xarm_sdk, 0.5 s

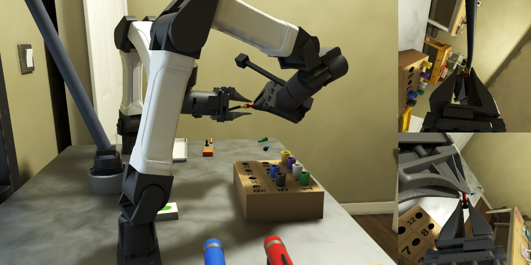R 367 -37 193, -6 87 -50, 51 45 73, 13. L 352 -9 181, 99 -7 -12, 13 21 97, 27. Camera 65 -876 340, 18 95 -24, 98 -19 -3
right.set_servo_cartesian([366.8, -37.0, 192.8, 124.0, -27.8, 166.3])
right.set_gripper_position(143)
left.set_servo_cartesian([352.5, -9.3, 180.7, 97.0, 12.4, 87.7])
left.set_gripper_position(307)

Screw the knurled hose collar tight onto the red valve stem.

right.set_gripper_position(27)
left.set_servo_cartesian([354.7, -8.0, 186.5, 142.2, 38.5, 99.7])
left.set_gripper_position(302)
